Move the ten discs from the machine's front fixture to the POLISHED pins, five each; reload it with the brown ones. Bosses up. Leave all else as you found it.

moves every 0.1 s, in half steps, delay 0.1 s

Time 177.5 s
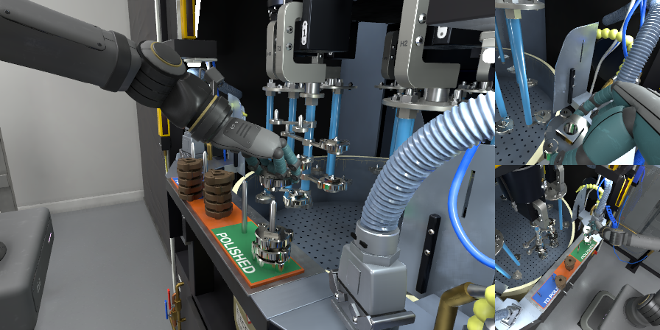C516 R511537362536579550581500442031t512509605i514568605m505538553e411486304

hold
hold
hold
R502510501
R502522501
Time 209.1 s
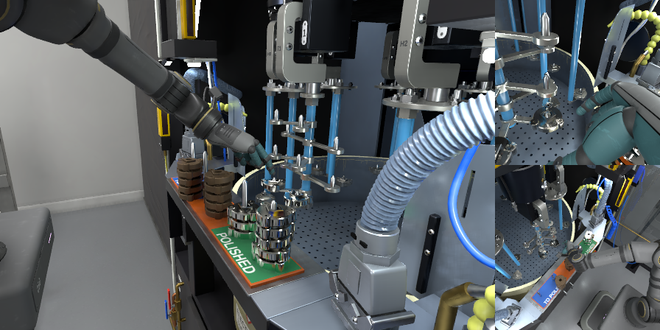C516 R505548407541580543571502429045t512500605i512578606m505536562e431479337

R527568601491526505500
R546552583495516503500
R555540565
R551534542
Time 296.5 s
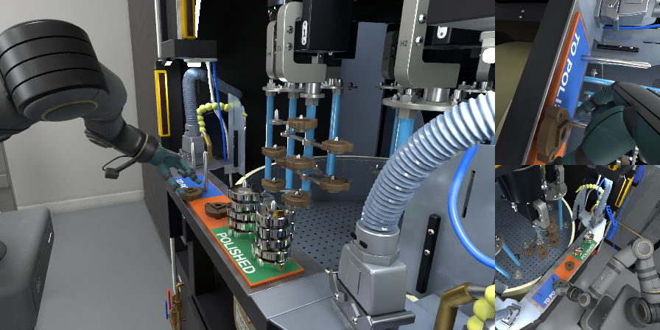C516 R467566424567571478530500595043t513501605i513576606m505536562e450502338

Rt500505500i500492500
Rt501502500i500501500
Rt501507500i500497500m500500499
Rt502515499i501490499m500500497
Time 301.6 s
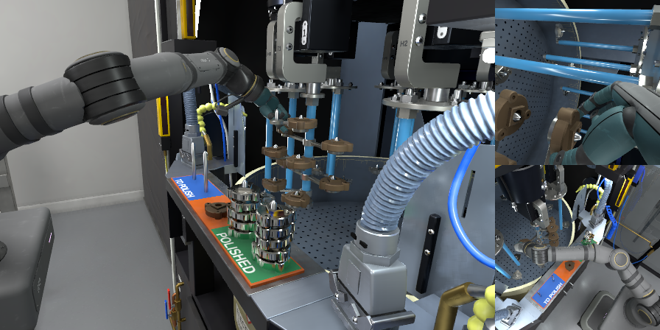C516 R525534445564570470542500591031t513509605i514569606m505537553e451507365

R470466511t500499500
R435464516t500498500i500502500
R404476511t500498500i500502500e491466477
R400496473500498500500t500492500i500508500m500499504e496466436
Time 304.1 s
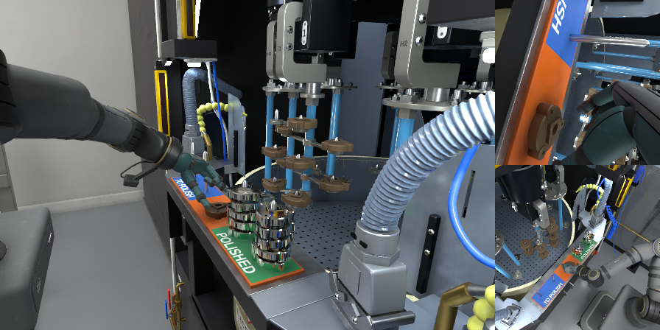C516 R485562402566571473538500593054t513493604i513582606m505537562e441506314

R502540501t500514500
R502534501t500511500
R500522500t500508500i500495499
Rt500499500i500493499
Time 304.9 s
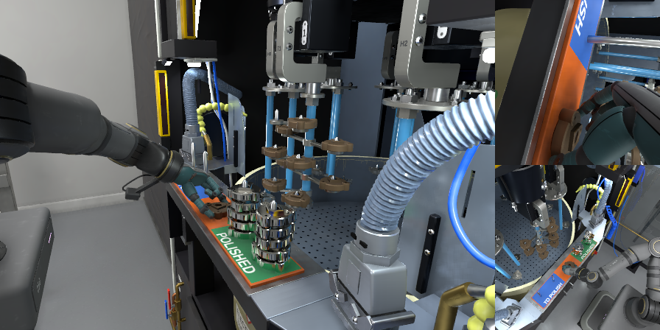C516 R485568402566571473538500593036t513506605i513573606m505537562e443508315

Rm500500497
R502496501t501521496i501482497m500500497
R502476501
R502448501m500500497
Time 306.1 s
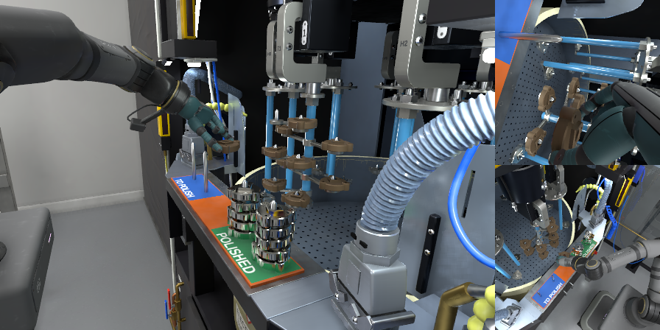C516 R490535409566571475535500594031t513511604i512570605m505537553e438497317

R557418603501490498500e536488598
R556422602501490498500e533496598
R547434587501490498500
R537448568
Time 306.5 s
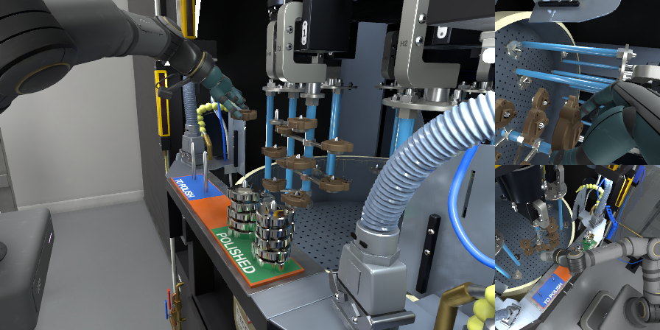C516 R499521426567571479530501595031t513511604i512570605m505538553e444494332

R523466541
hold
hold
hold
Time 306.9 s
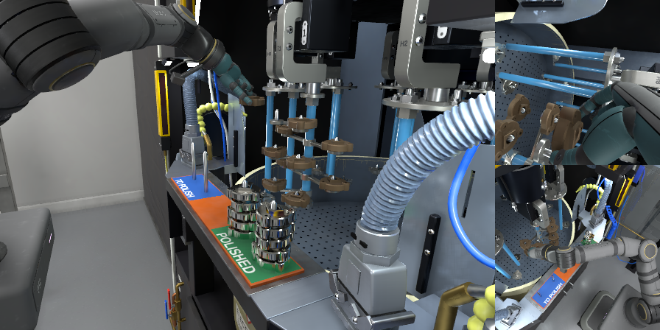C516 R502516433568571480528500596031t513511604i512570605m505538553e446494342

Rt499519497i502482498
hold
R510500498
R526500491
R546500486
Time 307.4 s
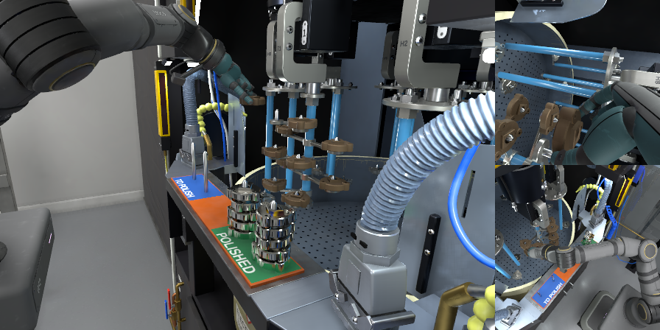C516 R503516433568571480528500596031t512511604i513570606m505538553e446494342

R558500481
R561502480
R557504482
R543512486e513520500
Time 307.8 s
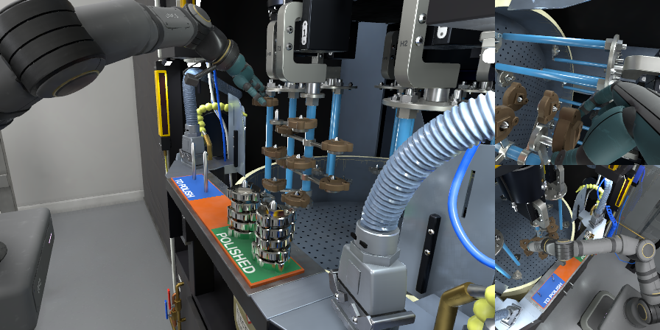C516 R511517431568571480528500596031t512511604i513570606m505538553e447496342

R523520491
R509530495
R503538497
R501536498
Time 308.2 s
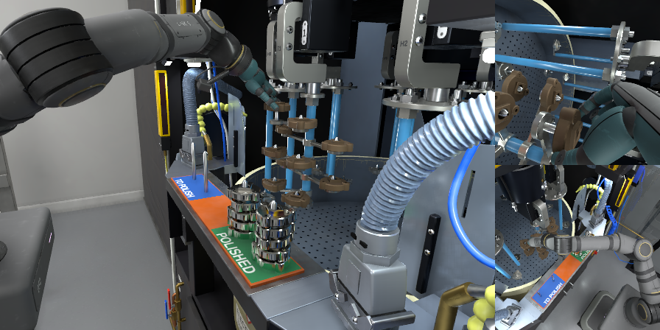C516 R516519429568571480528500596031t512511604i513570606m505538553e449498342

hold
R502510501t502520497
hold
hold
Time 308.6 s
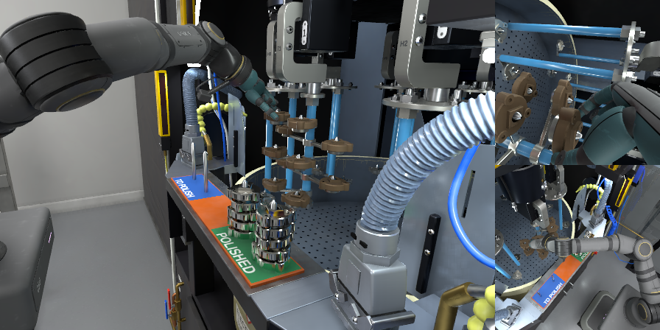C516 R516524429568571480528500596031t512510604i513570606m505538553e449499341

hold
Rt501510499i501491499
R500496500t499500500i501500500
R490482502t500499500i500501500
R474468507t500499500i500502500
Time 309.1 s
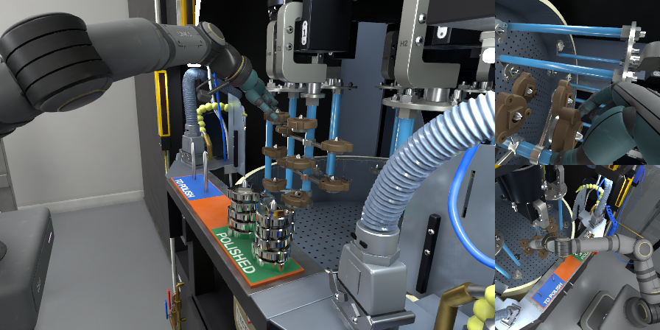C516 R516524429568571480528500596033t512509605i514571605m505538553e449499341

R439464514t500499500i500502500e487478497
R408472517t500497500i500503500e482472490
R388484500t500491500i499508500m500499504e476470472
R379492480t500486500i499512500m500498506e469468453
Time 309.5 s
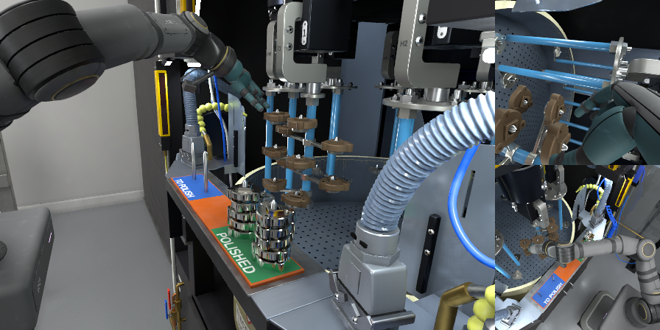C516 R506519431568571481528500596036t512507605i514574606m505538553e447496341

R377496460t500486499i499513498m500499506e465472439
R379498448i500507499m500500505e461478434
R381500442m500501504e461484434
R384502442499500502500e465490439
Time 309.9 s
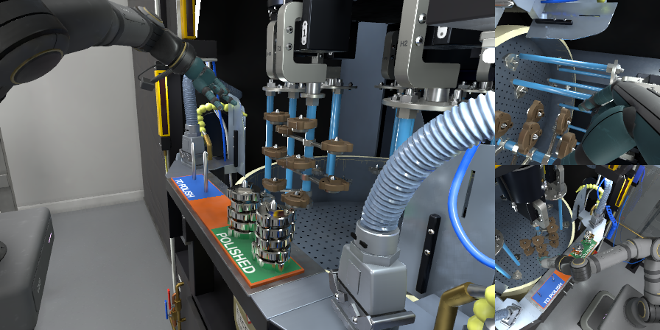C516 R486518425568570481527499596056t512492604i513586605m505536560e442491332

R402502449m500500502
R426500461
R455500476
hold
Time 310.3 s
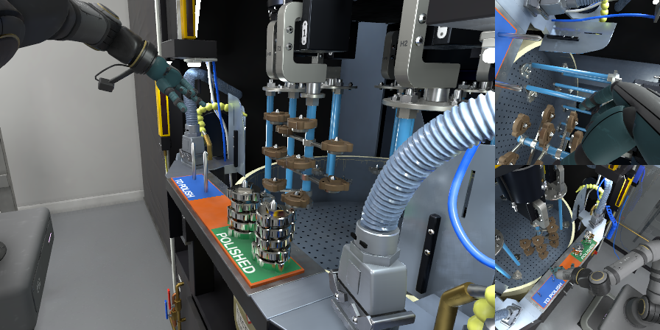C516 R471518418569570481527500596058t512491604i513587605m505536562e437490323

hold
R498500499
hold
hold
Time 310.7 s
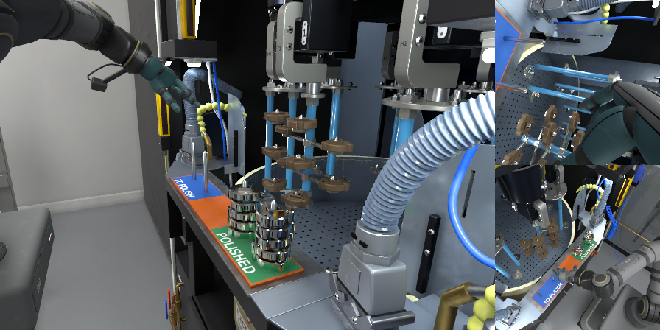C516 R469518417568571481527500596058t512491604i513587605m505536562e436490322

hold
hold
hold
hold
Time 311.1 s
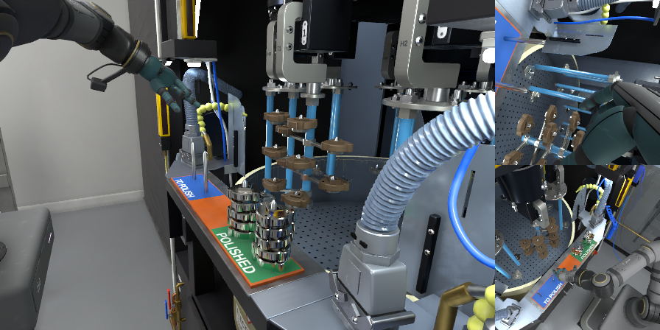C516 R469518417568571481527500596058t512491604i513587605m505536562e436490322

hold
hold
hold
hold
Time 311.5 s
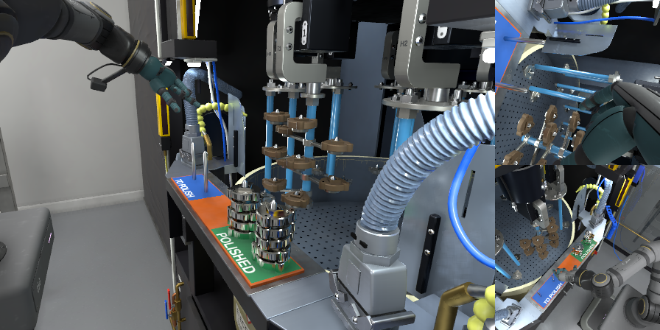C516 R469518417568571481527500596058t512491604i513587605m505536562e436490322

done
